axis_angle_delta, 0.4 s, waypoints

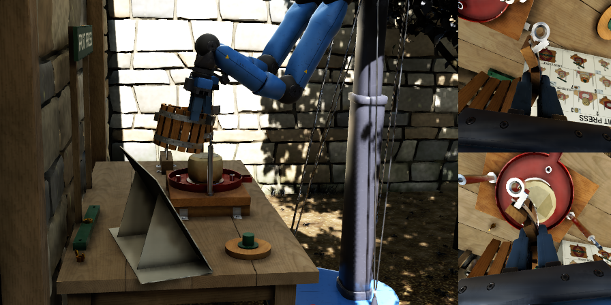R 511 126 336, 0 1 -100, -63 78 1, 15. L 561 367 352, 20 6 -98, -30 95 0, 15. Base. Camera 626 2206 642, -10 -97 -21, -100 9 2

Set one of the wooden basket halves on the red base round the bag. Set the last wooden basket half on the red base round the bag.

right position: -6.2 6.2 -3.7; rotation: -0.08 0.00 1.00 9.0; gripper: 0.0
left position: 0.0 0.0 0.1; rotation: -0.40 -0.92 -0.01 0.4; gripper: 0.0
base: 0.0 0.0 0.0
